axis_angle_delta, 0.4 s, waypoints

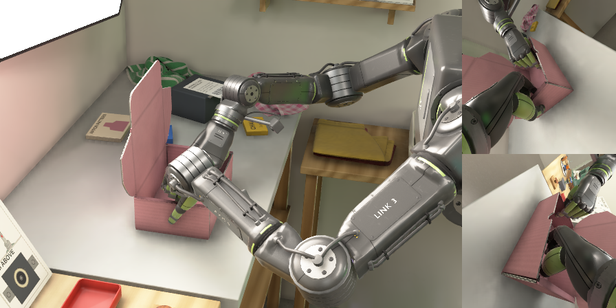R 524 -48 18, 37 -1 -93, 5 100 1, 20, tips 14 22 125, 15 71 126, 6 43 74, -10 41 66, -21 39 60. L 536 113 45, 37 -8 -93, 0 100 -9, 2, tips 10 -32 124, 17 -51 122, 7 -46 60, -10 -43 56, -22 -42 51. Base. Camera 232 1291 856, 15 -86 -48, -98 -19 3

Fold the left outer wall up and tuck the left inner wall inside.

right position: 0.0 -0.1 1.2; rotation: -0.27 0.96 -0.01 1.5; gripper: 3.1; thumb: 0.8 -1.1 0.1; index: 0.1 0.1 0.0; middle: 0.0 -0.1 -0.1; ring: 0.0 0.0 0.0; little: 0.0 0.0 0.0
left position: -0.1 0.0 -0.2; rotation: -0.05 0.95 -0.32 1.6; gripper: 0.3; thumb: 0.0 0.2 0.0; index: 0.0 -0.2 0.0; middle: 0.0 0.0 0.1; ring: 0.0 0.0 0.0; little: 0.1 0.0 0.1
base: 0.0 0.0 0.0
